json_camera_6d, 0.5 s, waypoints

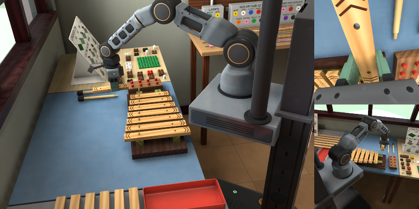R -197 -84 1522, 5 86 51, -17 -49 85, 35. Base. Camera 805, -5 -86 -52
{"arm": {"position": [-0.197, -0.084, 1.522], "rotation": [-0.985, 0.130, -0.117, -0.166, -0.493, 0.854], "gripper": 0.035}, "base": [0.000, 0.000, 0.000]}

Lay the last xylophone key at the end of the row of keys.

{"arm": {"position": [-0.108, -0.123, 1.571], "rotation": [-0.991, 0.108, -0.075, -0.119, -0.505, 0.855], "gripper": 0.000}, "base": [-0.002, 0.000, 0.000]}
